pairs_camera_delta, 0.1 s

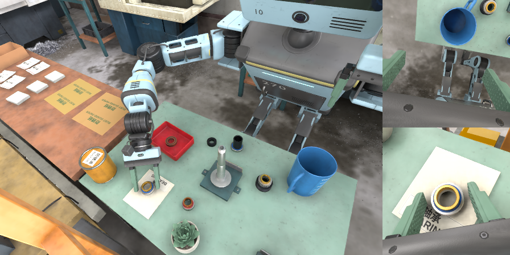R -144 191 660, 13 99 3, -99 13 0, 59. L 357 -35 416, 9 66 74, -80 -40 45, 110. Base. Camera 625, -9 -66 -74

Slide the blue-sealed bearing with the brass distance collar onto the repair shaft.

R: position x=+0 y=+0 z=+0 rotation rx=+0.0 ry=+0.0 rz=+0.0 grip=-9 | base forward=+0 left=+0 turn_left=+0.0
